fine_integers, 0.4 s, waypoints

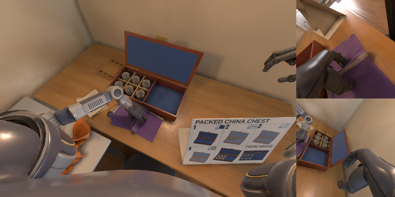R 428 -360 1198, 15 21 -97, 55 79 26, 42, tips 15 18 125, 24 75 125, 6 75 125, -10 40 66, -21 39 60. L 349 119 795, 0 -1 -100, 27 96 -1, 48, tips 15 -18 124, 23 -81 125, 6 -82 125, -10 -40 63, -21 -39 57. Base. Head 9 59. Camera 100 10 1477, 51 8 -86, 16 -99 0
42790,-36039,119835,9139,28973,3809,4158,1482,1841,12456,2377,7496,12550,629,7503,12532,-989,4034,6625,-2119,3942,5960,34897,11906,79509,-4211,-31123,104,4824,1545,-1845,12409,2310,-8095,12549,604,-8243,12463,-963,-3988,6291,-2107,-3937,5681,0,0,0,1572,10243

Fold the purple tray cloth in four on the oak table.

42797,-36040,119836,9138,28971,3809,4174,1487,1856,12457,2372,7476,12547,624,7481,12526,-991,4035,6622,-2097,3943,5974,34889,11935,79386,-4218,-31127,58,7391,1520,-78,12436,2382,-8994,12542,603,-8797,12482,-961,-3983,6625,-2113,-3869,5919,0,-1,0,1569,10242
